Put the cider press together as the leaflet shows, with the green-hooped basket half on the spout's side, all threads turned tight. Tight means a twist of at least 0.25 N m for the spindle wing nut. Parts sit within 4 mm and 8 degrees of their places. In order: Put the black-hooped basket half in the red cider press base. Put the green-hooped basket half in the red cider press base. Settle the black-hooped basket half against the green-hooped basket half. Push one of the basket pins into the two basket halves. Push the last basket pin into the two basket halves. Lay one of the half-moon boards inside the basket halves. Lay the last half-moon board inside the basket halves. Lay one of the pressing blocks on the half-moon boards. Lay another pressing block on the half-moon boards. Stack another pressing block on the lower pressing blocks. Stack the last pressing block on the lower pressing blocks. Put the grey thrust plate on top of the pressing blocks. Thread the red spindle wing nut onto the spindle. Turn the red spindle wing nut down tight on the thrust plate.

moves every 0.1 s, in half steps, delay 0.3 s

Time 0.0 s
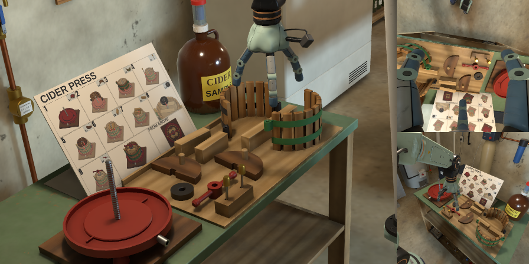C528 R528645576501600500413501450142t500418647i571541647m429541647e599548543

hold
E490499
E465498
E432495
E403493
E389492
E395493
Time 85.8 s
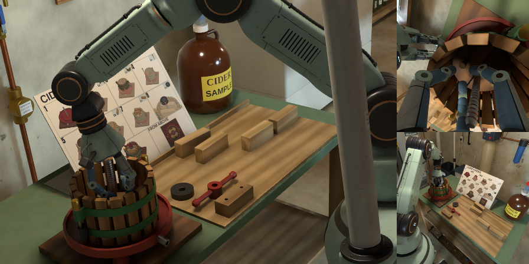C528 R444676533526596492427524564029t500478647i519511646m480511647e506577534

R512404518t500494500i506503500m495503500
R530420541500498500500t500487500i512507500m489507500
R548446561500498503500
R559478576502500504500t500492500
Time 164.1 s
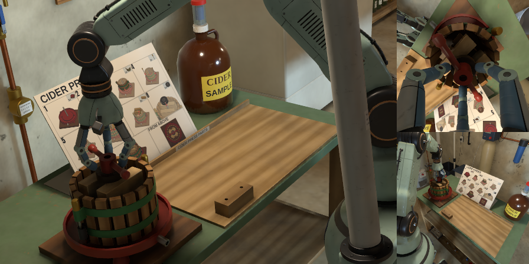C528 R439663538500600500409500542052t500467647i529517647m471517647e518565533

hold
Rt500505500i496497500m505497500
Rt500505500i496497500m505497500
Rt500505500i496498500m505497500
Rt500505500i496498500m505497500
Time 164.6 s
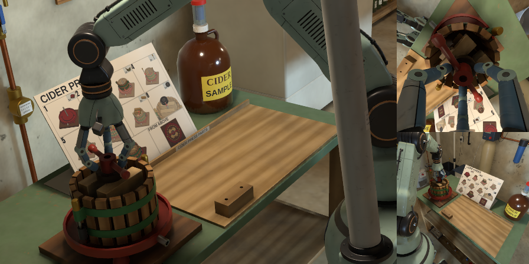C528 R439663538500600500409500542045t500470647i527515647m474515647e518565533

Rt500505500i495498500m505497500
Rt500500499i495498500m502499499
Rt500505498i494497498m507496497
Rt500515493i483490490m519489489
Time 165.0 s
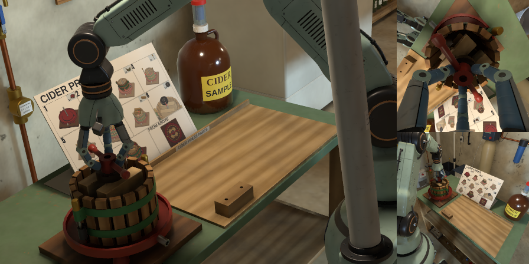C528 R439663538500600500409500542035t500475647i523513647m478512647e518565534

Rt500520491i477487486m525486485
Ri478487487m524487486
hold
Rt500517492
Ri478488488
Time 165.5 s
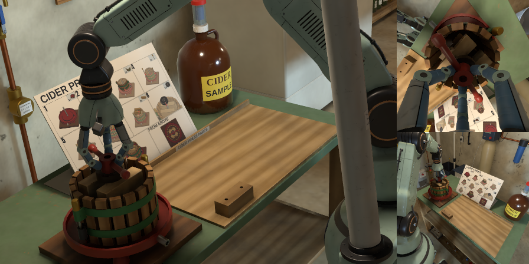C528 R439663538500600500409500542030t500478646i521511646m480511646e518565533

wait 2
R500498500500522500500
R500498500498546499500
R500498500498556499500
R498498499500556500500
R498498499500556500500
R498498499500558500500t500519491i476488486m525487486
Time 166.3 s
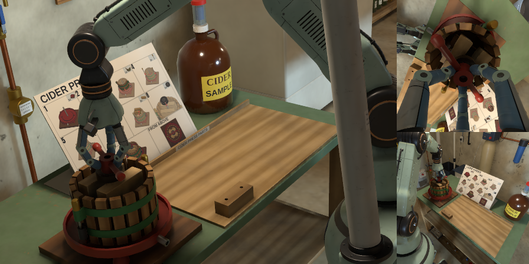C528 R439663538500600500420501561030t500478646i521511646m480511646e518565534

R500498500500556500500t500521490i473486484m527485483
R498498499500558500500t500523488i471485481m530483480
R498498499500558500500t500522489i472485483m529484482
R498498499500556500500t500518492i476488487m525487486
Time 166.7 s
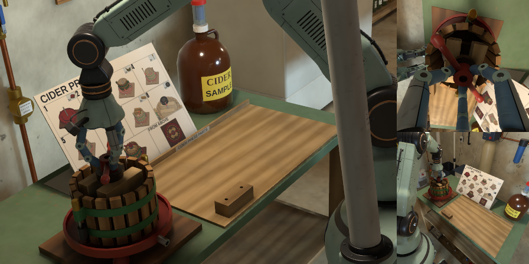C528 R439663538500600500457500590030t500478646i521511646m480511646e518565534

R500498500500556500500t500521490i474486484m528485483
R498498499500556500500t500523488i471485481m530483480
R498498499498556499500t500524487i469484479m531482479
R497498500499556502500m529481480
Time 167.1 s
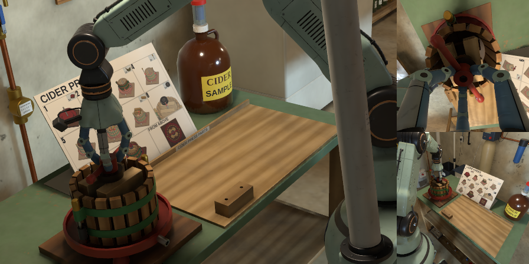C528 R439663538500600500499500600030t500478646i521511646m481512646e518565533

R496496499499558502500i467485480
R494496501500556500500i466487479m525479481
R493496503500544500500i463489479m522478482
R490496503500530500500i461491479m519476483
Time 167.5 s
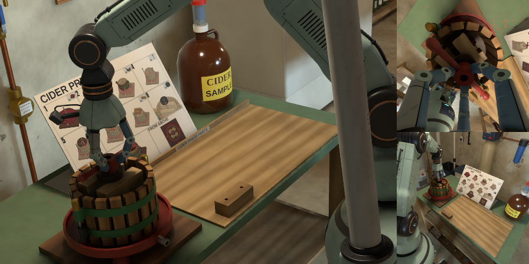C528 R440663538500600500535500594030t500478646i524509646m485514646e518565533

R496502502500488500500
Rt501522488i459493478m517474483
hold
hold
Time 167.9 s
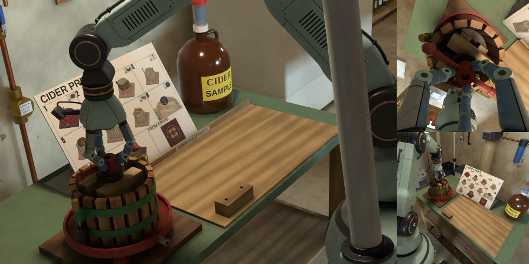C528 R440663537500600500555500583029t500479645i528507646m489515645e518565533

hold
R499500502498490499500t501522488i460492478m519475482
R499500502500476500500t501517492i468490484m518482487
R499502502500474500500t500506498i489497497m506493497
R500502500500478500500t500499500i503499500m501502500
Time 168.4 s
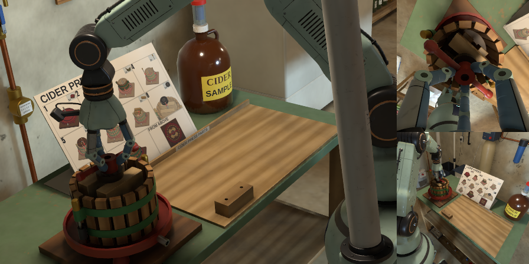C528 R440663537500600500547500588029t500479645i526509646m486513645e518565533

R500502500500482500500t500497500i505499501m500503500
R500502500500484500500t500496499i506500500m499504499
R500502500498484499500t500488500i509506500m488507500
R500500500498484499500i505507500m486506500
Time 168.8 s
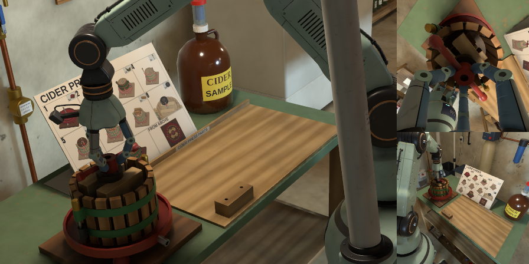C528 R440663538500600500530500595033t500477646i525512646m482513646e518565533

R500500500500488500500t500492501i501505500m487504500
Rm495500500
hold
hold
